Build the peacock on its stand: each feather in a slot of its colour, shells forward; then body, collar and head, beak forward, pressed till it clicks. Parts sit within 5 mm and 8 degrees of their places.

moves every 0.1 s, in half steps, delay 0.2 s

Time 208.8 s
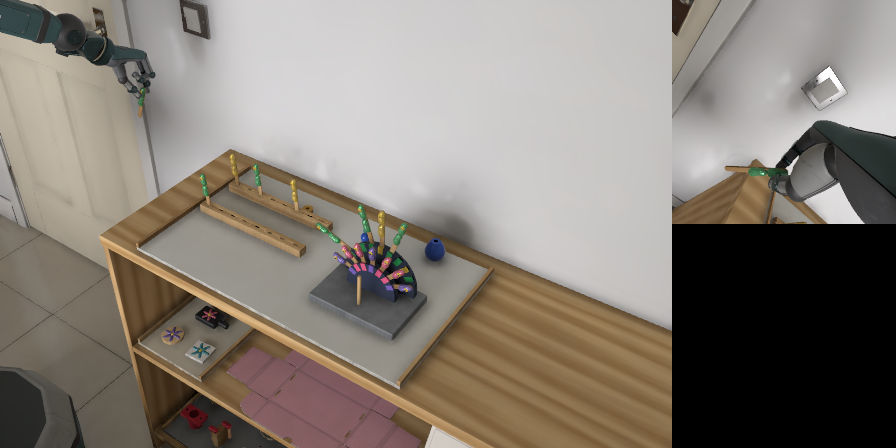C539 R389712640520598502565485574001t515536624i516559625m506544573e301627564

B502500500
B506500500
B511500500
B516500500
B520500500
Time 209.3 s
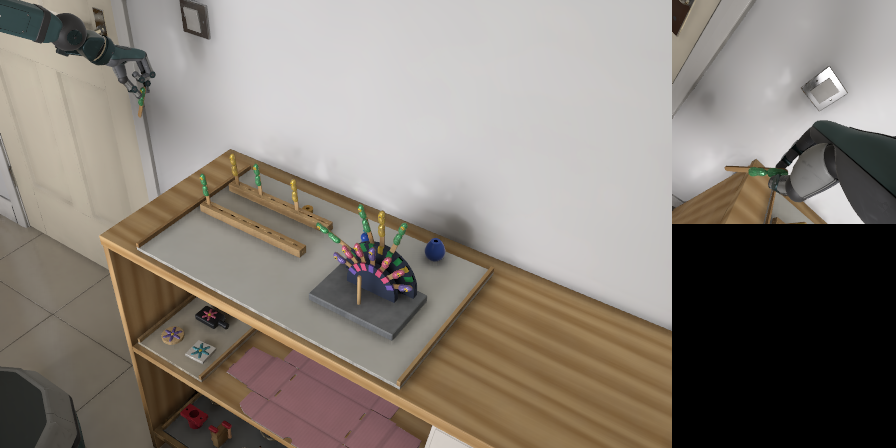C539 R389712640520598502565485574001t515536624i516559625m506544573e302627564

B525500500
B529500500
B534500500
B538500500
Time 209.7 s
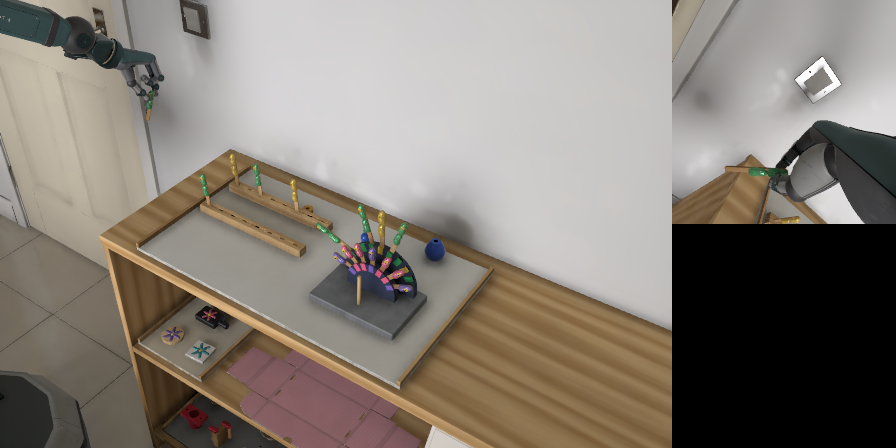C539 R396712636520598502565485574001t515536624i516559625m506544573e308627559

B543500500
B546500499
B550500499
B553500500
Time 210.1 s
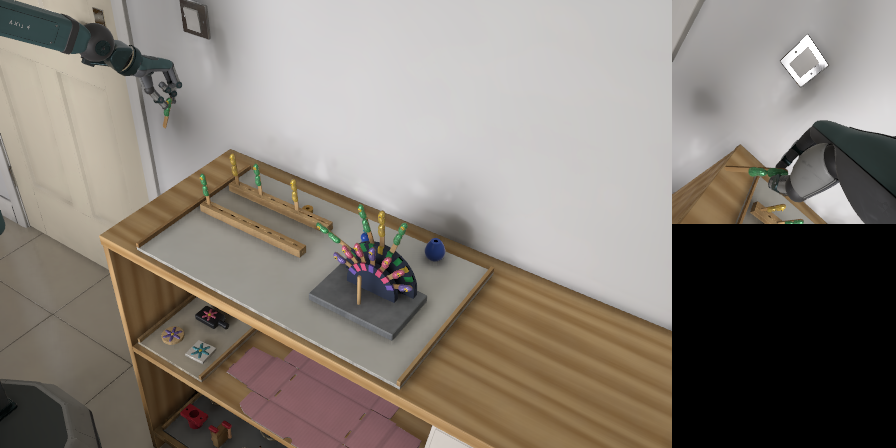C539 R408712627520598502565485574001t515536624i516559625m506544573e320627550

B557500500
B561500500
B564500500
B566500500
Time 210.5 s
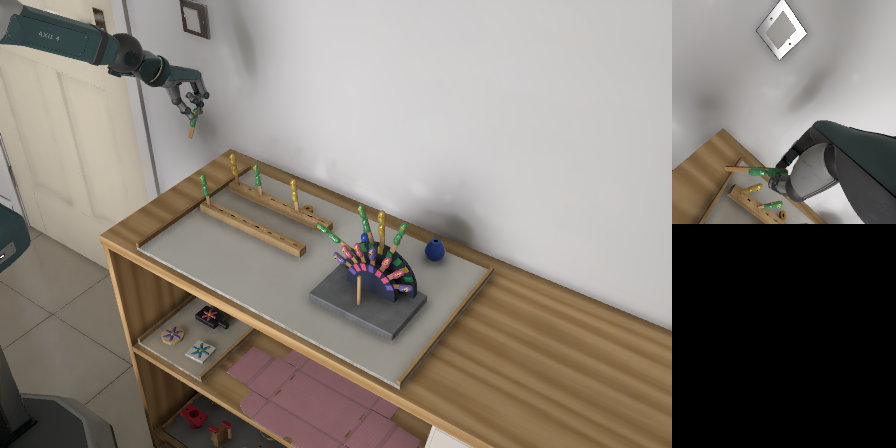C539 R426712614520598502565485574001t515536624i516559625m506544573e338627537

B568500500
B571500499
B573500500
B575500500
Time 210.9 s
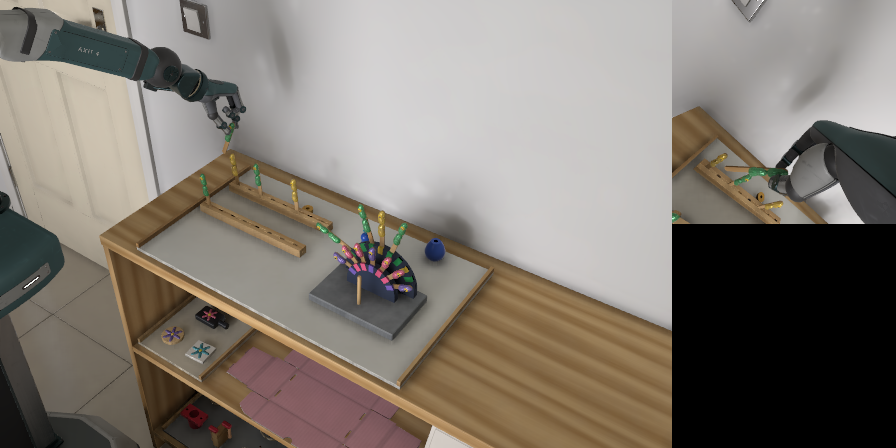C539 R448712598520598502565485574001t515536624i516559625m506544573e360627522

B577500500
B578500499
B578500499
B579500500
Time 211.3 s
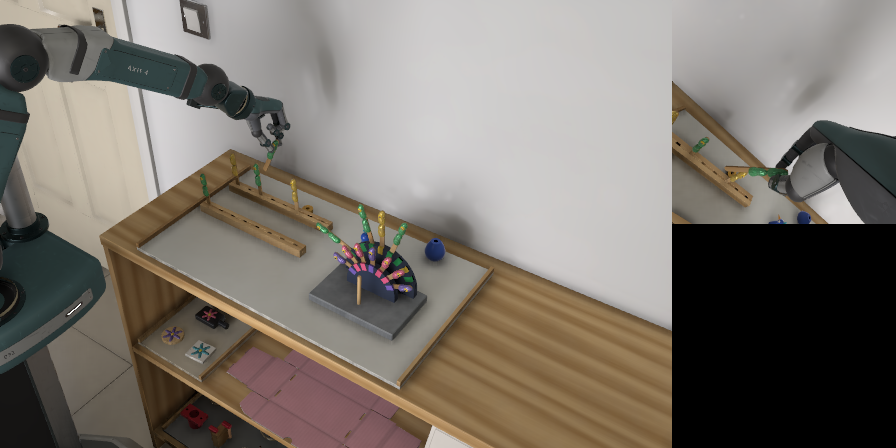C539 R472712579520598502565485574001t515536624i516559625m506544573e384627503

B580500500
B580500500
B580500499
B579500500
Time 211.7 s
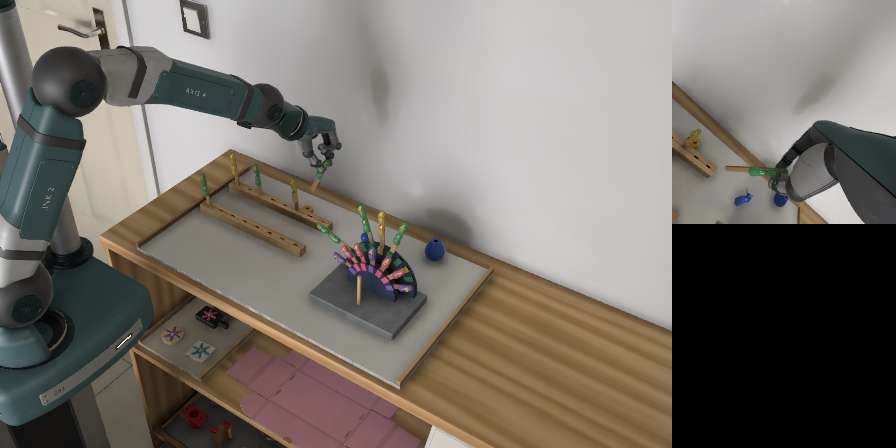C539 R499712560520598502566485574001t515536624i516559625m506544573e411627484

B579500500
B578500500
B577500499
B575500499
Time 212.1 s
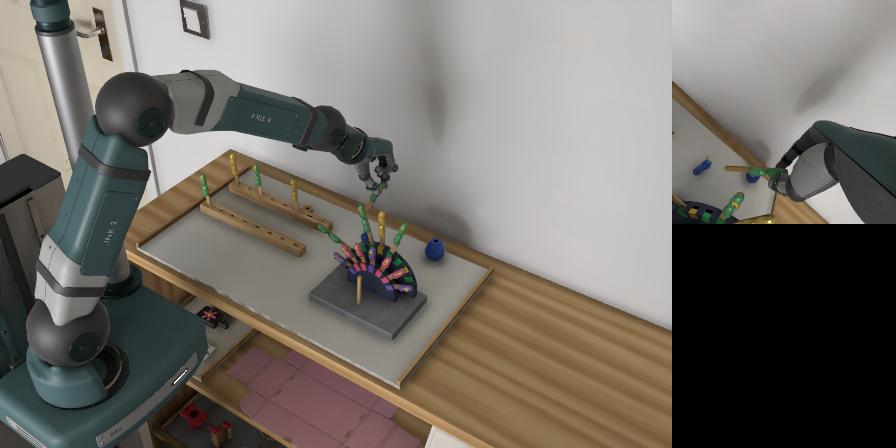C539 R525712540520598502566485574001t515536624i516559625m506544573e437627465

B573500500
B571500500
B569500500
B566500500
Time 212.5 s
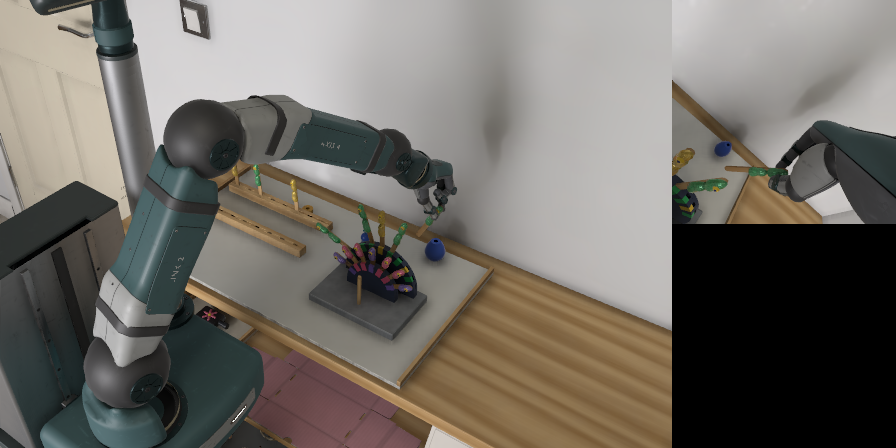C539 R551712522520598502566485574001t515536624i516559625m506544573e462627446

B563500500
B560500500
B557500499
B554500500
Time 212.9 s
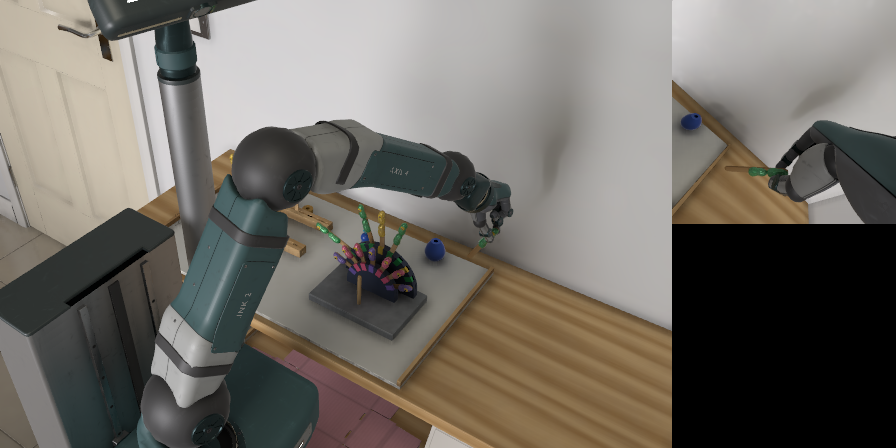C539 R573712506520598502566485574001t515536624i516559625m506544573e484627430

B550500500
B546500500
B542500499
B538500500
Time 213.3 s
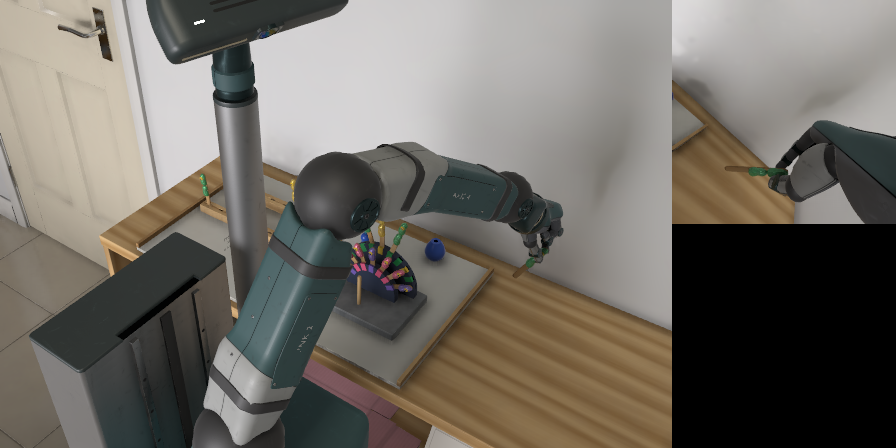C539 R591712492520598502566485574001t515536624i516559625m506544573e502627416

B534500500
B530500500
B525500500
B521500500
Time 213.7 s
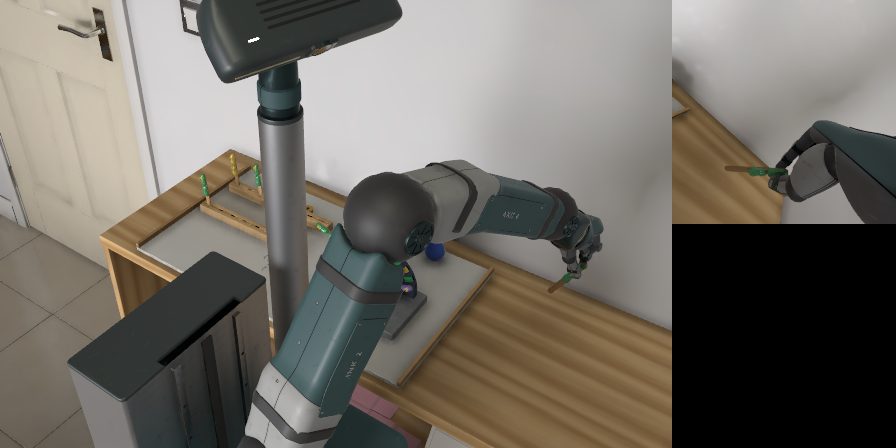C539 R604712482520598502566485574001t515536624i516559625m506544573e515627407

B516500500
B511500500
B506500500
hold
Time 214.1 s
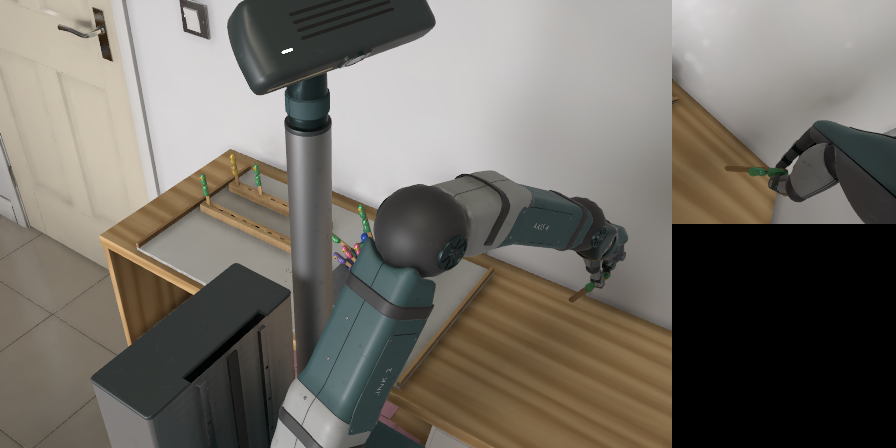C539 R611712477520598502566485574001t515536624i516559625m506544573e523627401

hold
hold
R480506510503500503500
R457514522504498505500
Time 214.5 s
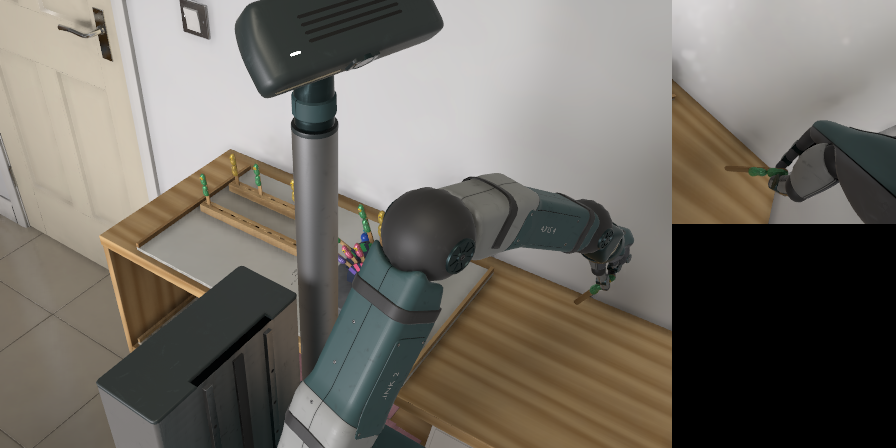C539 R612712476520598502566485574001t515536624i516559625m506544573e524627400

R434522535507498508500
R418528545508498512500
R411532551509498514500
R409532551508496512500
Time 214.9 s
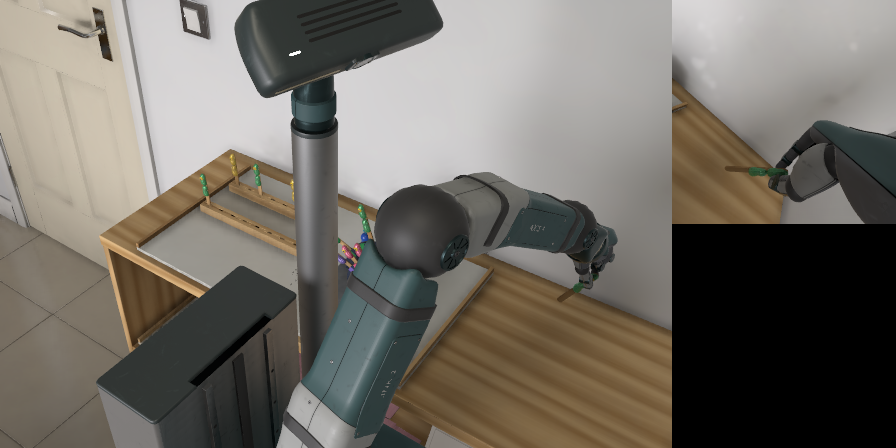C539 R605714480517598505566485574001t515536624i516559625m506544573e522626401

R407532552506496513500
R407532550507496515500
R407532552507496515500
R407532552507496515500
